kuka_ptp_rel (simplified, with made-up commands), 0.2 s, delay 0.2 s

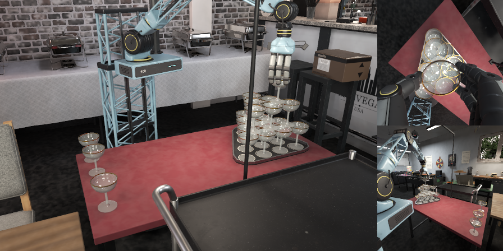R joints -18 46 -6 67 1 65 78, 871 209 341, 4 -4 -100, 44 -90 5, 80, tips 0 -50 176, 30 43 179, 0 53 178, -30 44 178. Torso joints 551. Base. Camera 1633 -997 689, -70 61 -39, 66 75 -1

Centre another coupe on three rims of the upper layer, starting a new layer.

PTP_REL {A1 0.05, A2 0.15, A3 0.00, A4 -0.12, A5 0.01, A6 -0.02, A7 -0.05}
GRIP(99.0)
SET_thumb({thumb_x 0.0, thumb_y -4.0, thumb_z 0.1})
SET_index({index_x 0.0, index_y 1.7, index_z -0.2})
SET_middle({middle_x 0.0, middle_y 3.6, middle_z 0.1})
SET_ring({ring_x 0.0, ring_y 2.7, ring_z -0.2})
